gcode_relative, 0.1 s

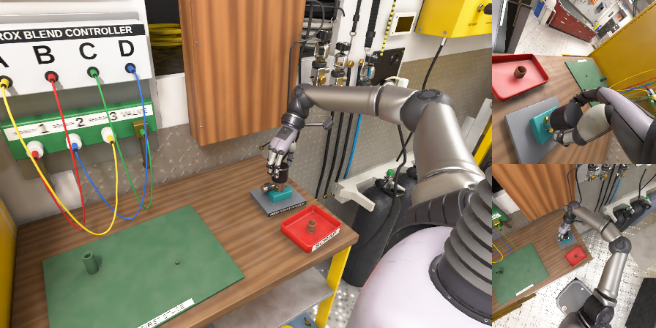R 464 -327 112, -1 -2 -100, -2 100 -2, 53, tips 13 6 105, 20 72 106, 5 72 106, -8 34 56. Base. Camera 96 239 553, 56 -63 -54, -74 -67 3

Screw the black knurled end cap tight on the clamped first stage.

G91 G1 X-0.1 Y0.0 Z0.3 A-0.1 B0.2 C9.5 S49.3
M100 (thumb) 0.0 3.7 0.0
M100 (index) 0.0 -2.3 0.1
M100 (middle) 0.0 -4.1 0.0
